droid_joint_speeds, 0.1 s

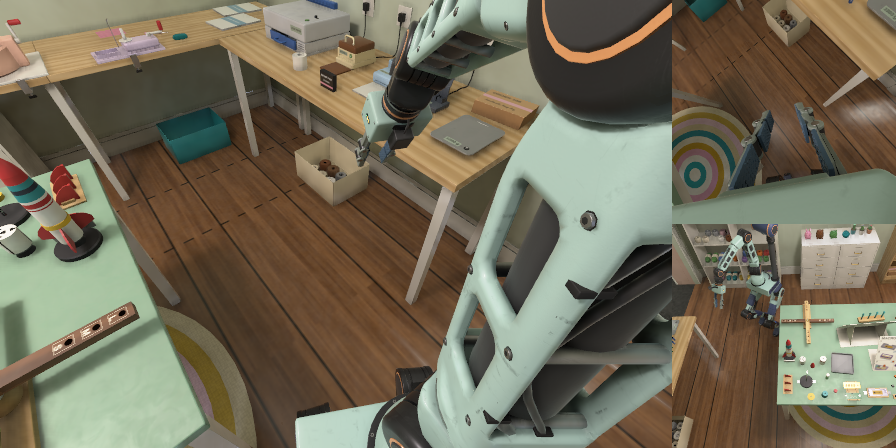R joints -26 2 -36 118 16 32 154, 532 -44 209, 50 5 -87, 9 -100 0, 41. Torso joints 262. Base. Camera -1 122 597, 67 -11 -74, -16 -99 0

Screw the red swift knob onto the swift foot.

[0.00, -0.06, -0.01, 0.03, -0.02, 0.00, 0.00, 0.70, 0.000, 0.305, -0.056, 0.46]
